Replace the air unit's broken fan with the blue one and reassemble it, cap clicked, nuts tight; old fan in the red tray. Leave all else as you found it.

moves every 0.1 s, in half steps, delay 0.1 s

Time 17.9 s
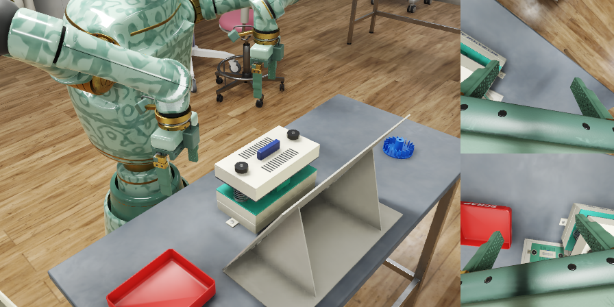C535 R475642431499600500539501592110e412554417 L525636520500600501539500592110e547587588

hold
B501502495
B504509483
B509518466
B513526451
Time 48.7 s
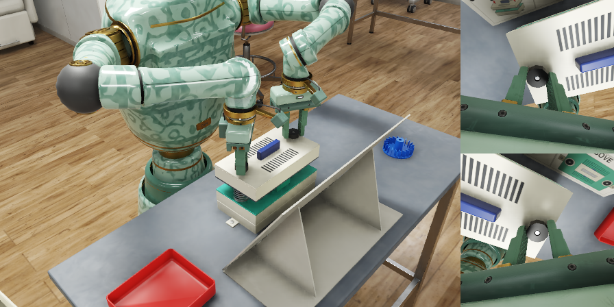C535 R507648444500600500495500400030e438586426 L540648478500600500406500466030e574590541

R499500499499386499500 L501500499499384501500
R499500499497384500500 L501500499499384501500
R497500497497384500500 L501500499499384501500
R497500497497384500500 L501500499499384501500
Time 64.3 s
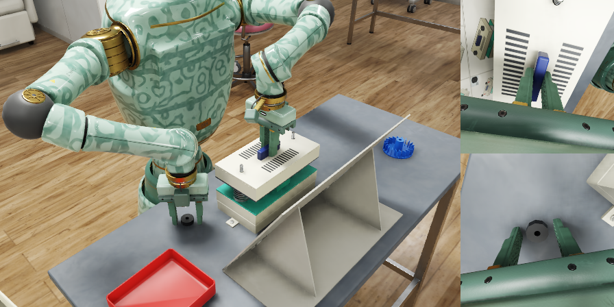C535 R474684440500600499600500499048e410598425 L524649461500600500430500572014e557588525

R500458503500508500500 L500410503500494500500
R501422504500516500510 L504402507500486500500
R505398509500526500500e481456507 L519400520499476501500
R514390517500532500509e497452506 L539410535500468500500
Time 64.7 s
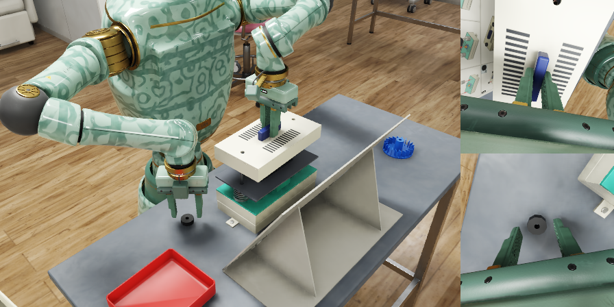C535 R474676440500600499600500493059e408595426 L525633462500600500427500568014e556578527

R529394531501534501500 L564440553500462500500
R544406544501532501510 L582474566500462500500
R565434560501532501500 L588504573500462500500
R582460569501534501500 L588520576500462500500
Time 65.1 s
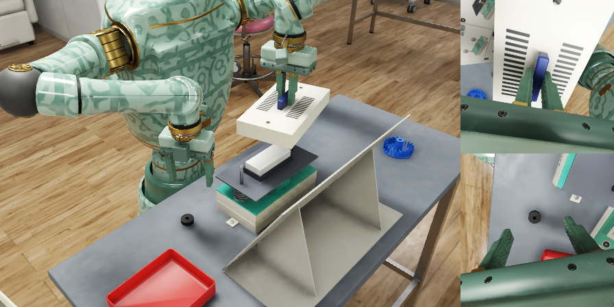C535 R480655445500600500595500470077e412586427 L536620472500600499412500548014e565571538

R594478562501534501500 L584530577501462501500
R605482547501534499500 L581532580501462501500
R612484531501534499500 L575534583501460499500
R613484520501534499500 L571532587501460499500
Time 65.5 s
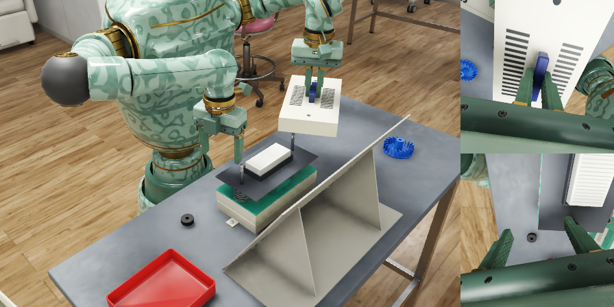C535 R499648457499600500585501448078e435582427 L554626488499600499402500522014e579575556

R609484510500530497500 L567534591503462500500
R595488504500526497500 L562532595501462501500
R558494500500516497500 L555532596500462500500
R521498499 L550534599500462500500
